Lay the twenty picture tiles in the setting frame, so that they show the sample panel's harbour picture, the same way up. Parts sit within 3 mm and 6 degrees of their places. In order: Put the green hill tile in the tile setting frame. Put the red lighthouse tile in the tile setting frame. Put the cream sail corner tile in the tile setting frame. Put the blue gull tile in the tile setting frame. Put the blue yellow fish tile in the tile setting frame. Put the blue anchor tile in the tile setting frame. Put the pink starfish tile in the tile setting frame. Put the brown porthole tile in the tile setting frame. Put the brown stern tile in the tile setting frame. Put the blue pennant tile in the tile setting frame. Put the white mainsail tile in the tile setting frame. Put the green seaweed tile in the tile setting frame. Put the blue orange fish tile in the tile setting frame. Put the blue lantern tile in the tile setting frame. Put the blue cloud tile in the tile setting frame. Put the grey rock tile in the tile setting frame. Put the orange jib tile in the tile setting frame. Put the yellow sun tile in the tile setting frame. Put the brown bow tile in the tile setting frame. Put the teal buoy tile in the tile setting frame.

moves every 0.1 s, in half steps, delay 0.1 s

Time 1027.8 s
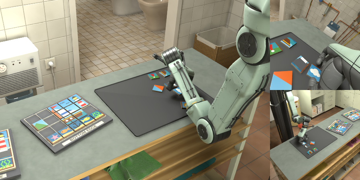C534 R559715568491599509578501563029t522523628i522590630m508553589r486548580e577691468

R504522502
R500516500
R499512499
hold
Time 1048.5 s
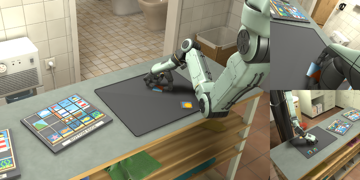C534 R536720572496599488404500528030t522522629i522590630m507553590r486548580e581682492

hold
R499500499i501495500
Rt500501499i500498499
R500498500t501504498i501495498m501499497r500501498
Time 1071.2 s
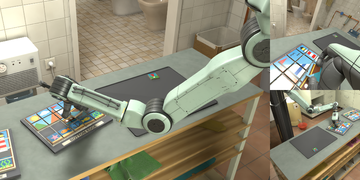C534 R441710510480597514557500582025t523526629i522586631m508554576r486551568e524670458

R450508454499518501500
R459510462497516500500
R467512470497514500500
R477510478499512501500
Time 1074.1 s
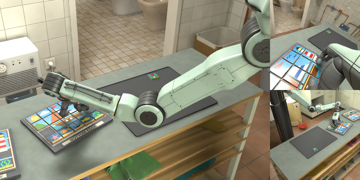C534 R445710514484598513568501573030t522522629i522590631m508553589r486549579e520665461

R576502577499500496500
R576500577499502496500
R573500577499504496500
R573500577499504496500
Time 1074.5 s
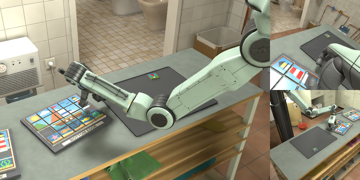C534 R462710531486598511568501574030t522522629i522590631m508553589r486548579e531673468

R575500575499506496500
R575500575497508497500
R576500577499508499500
R575500575500510497500
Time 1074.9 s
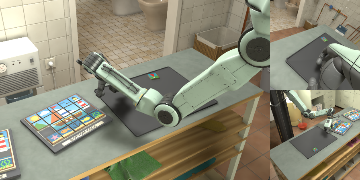C534 R479710548489599509571501571030t522522629i522590631m508553589r486548579e538675475

R575500575499512496500
R573500577499512496500
R575500575499514496500
R575498575497516497500
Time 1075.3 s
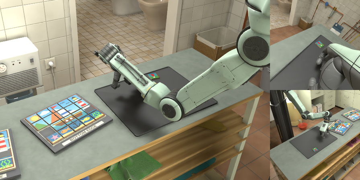C534 R496710565491599508576501565030t522522629i522590631m508553589r486548579e544675483

R576498577497518497500
R576500577500518497500
R575504575500518497500
R573508574497520497500
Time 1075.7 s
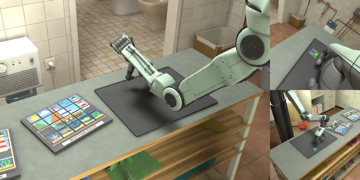C534 R513710582494600507584501554030t522522629i522590631m508553589r486548579e547672494

R565514568497520497500
R556520557497520497500
R542524543499516499500
R529524528500512500500
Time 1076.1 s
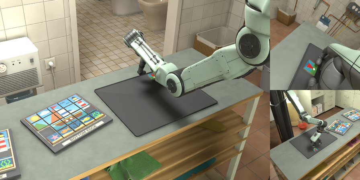C534 R528713597497600505591501541030t522522629i522590631m508553589r486548579e550664506

R514524512
R503522503501502499500
R497516500
R497510500
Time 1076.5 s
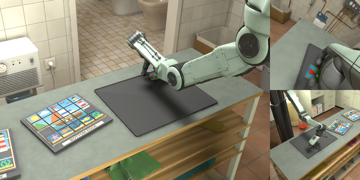C534 R533719601498600505594500535030t522522629i522590631m508553589r486548579e550661509

hold
hold
hold
R500500500t500503500i500497500
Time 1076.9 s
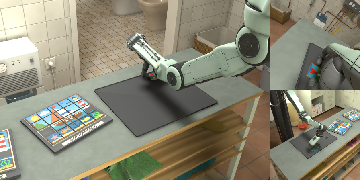C534 R532720601498600505594500535030t522522629i522590631m508553589r486548579e550661509

Rt500505500i500496500
hold
R499500501t500503500i501495500
Rt500501499i500498499
R500498500t500504498i501495498m500500498r500500498
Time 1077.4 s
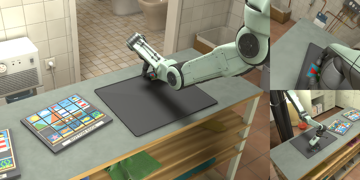C534 R532720601498600505594500535025t522526629i522587631m508553589r486548579e550661510

R500486500t500508497i501492497m500499496r500500496
R500474500
R495466494500492500500t500509498i501491497m500500496r500500496
R488464487500482500500m500500496r500500497
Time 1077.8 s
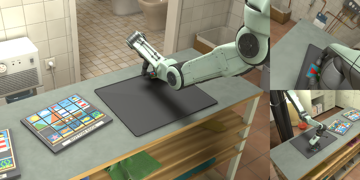C534 R532717601498600505594500535024t522526629i522586631m508552586r486549576e550661509

R478472476500472500500m500500496r500500497
R472480469500466500500t501509497m500500496r500501497
R466488463499464499500
R461492460499464499500m500500496r500501497
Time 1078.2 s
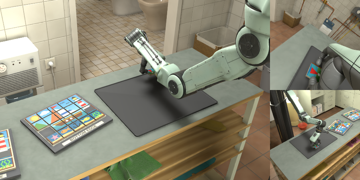C534 R528711597497600505585500553024t522526629i522586631m508552581r486549572e552668502

R459498459500464500500
R458500457499464501500m500501497r500501497
R459500459499464501500
R459500459500464500500
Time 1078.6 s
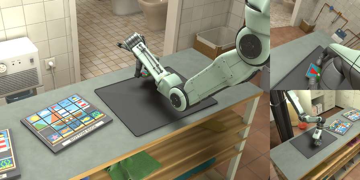C534 R519710588496600503567500575025t523526629i522586631m508553577r486550569e553675493

R459500459500464500500m500501499r500501499
R458500457499464501500
R459500459500464503500
R459500459501464501500
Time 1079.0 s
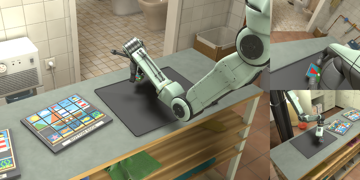C534 R509710578496600502543500590025t523526629i522586631m508554576r486551567e555680485

R461500457500464500500
R459500459499464501500
R459500459499464501500
R459500459500464500500
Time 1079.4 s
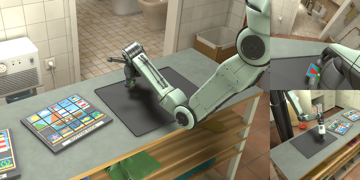C534 R500710569495600501516500599025t523526629i522586631m508554576r486551567e557683479

R459500459500464500500
R459500459499464501500
R458500457499464501500
R459498459499464501500
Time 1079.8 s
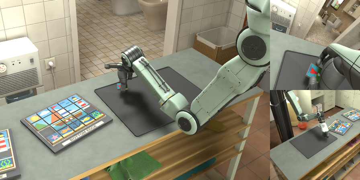C534 R491710559495600499488500599025t523526629i522586631m508554576r486551567e558685474

R459500459499464501500
R459500459500464500500
R459500459500464500500
R459500459499464501500
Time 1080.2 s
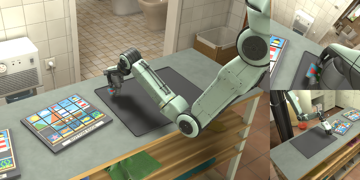C534 R481710550496600498461500592025t523526629i522586631m508554576r486551567e559686472

R459500459499464501500
R459500459499464501500
R458500457499464501500
R459498459499464501500
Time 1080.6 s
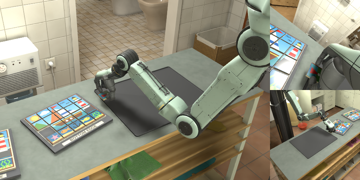C534 R472710541497600497437501577025t523526629i522586631m508554576r486551567e557686471

R459498459499462501500
R459500459500464500500
R459500459500464500500
R458500457499464501500
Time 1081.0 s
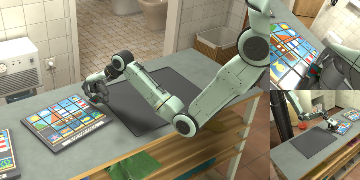C534 R463710531498600496418501557025t523526629i522586631m508554576r486551567e555685471

R458500457499464501500
R459498459499464501500
R459498459499464501500
R459500459499464501500
